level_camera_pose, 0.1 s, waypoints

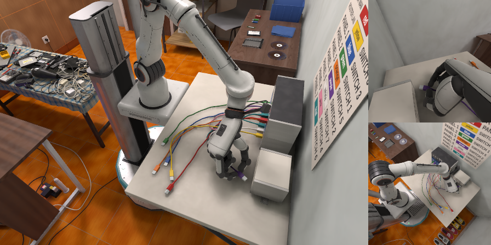R 149 663 374, 38 84 -39, -84 13 -53, 0, tips 25 53 154, 27 82 157, 9 64 89, -14 60 80, -31 59 73. Base. Camera 698, -4 73 68, 100 5 0
R537666343538584461416513447000t500500500i500500500m500500500r500500500l500500500 B500500500

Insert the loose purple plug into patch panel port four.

R533659351534589470418512444000t502512495i502487493l501500500
